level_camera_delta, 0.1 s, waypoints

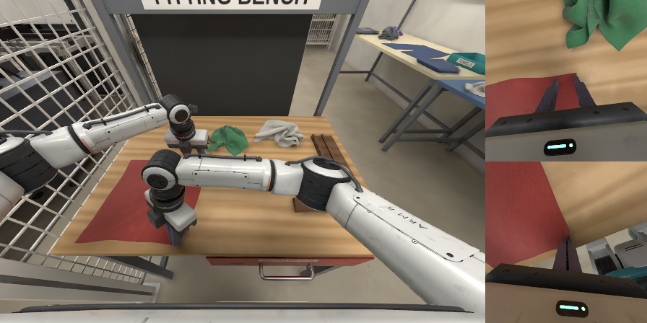R -192 491 138, -16 96 -21, 79 0 -61, 2. L -177 486 423, 1 99 14, 100 0 -5, 40. Base. Head 0 49. Camera 1367, 0 75 66, 100 0 0

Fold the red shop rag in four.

R500500500501499499498 L503503506499500500497 B500500500 E500496
